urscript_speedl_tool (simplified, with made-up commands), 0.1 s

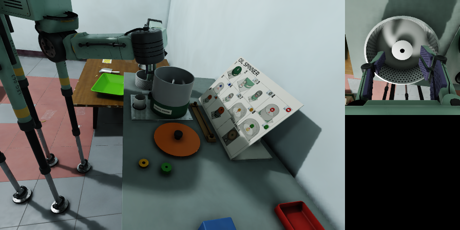R -55 443 933, 0 100 0, 36 0 -93, 70. Base. Camera 505, 10 59 80, 98 -17 0

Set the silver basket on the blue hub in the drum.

speedl(in_tool([0.000, 0.001, 0.082, 0.03, 0.03, 0.04]), a=5)
rq_move(106)
set_base([0.000, 0.000, 0.00])
